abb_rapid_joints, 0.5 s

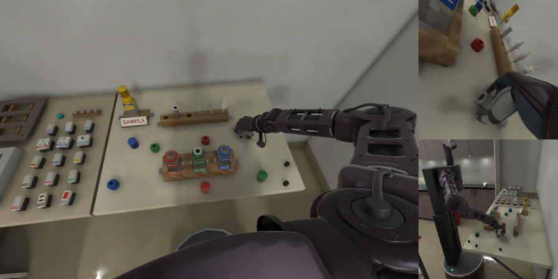R joints 53 62 -94 86 67 -16 -8, 480 -296 18, 10 -13 -99, 76 65 -1, 26, tips 12 12 104, 13 66 105, 6 36 62, -8 34 55, -18 33 50. Torso joints 772. Base. Head -19 58. Camera 117 -25 659, 51 -17 -84, -32 -95 0
MoveAbsJ [53.3,62.1,-93.8,85.8,67.2,-15.6,-8.5], vmax, fine, tool0;
g_MoveTo 26.3;
Set_thumb [12.4,12.3,104.1];
Set_index [12.7,66.2,105.1];
Set_middle [5.6,36.2,62.5];
Set_ring [-8.1,33.5,55.5];
Set_little [-18.0,33.2,49.7];
Set_torso [772.0];
Set_base [0.0,0.0,0.0];
Set_head [-18.6,57.5];

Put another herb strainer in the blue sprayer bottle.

MoveAbsJ [29.0,60.5,-67.2,96.5,8.0,-30.0,24.0], vmax, fine, tool0;
g_MoveTo 26.7;
Set_thumb [12.3,12.4,104.1];
Set_index [12.8,66.1,105.0];
Set_middle [5.6,36.2,62.6];
Set_ring [-8.2,33.5,55.6];
Set_little [-17.7,33.2,49.4];
Set_head [-18.5,57.6];
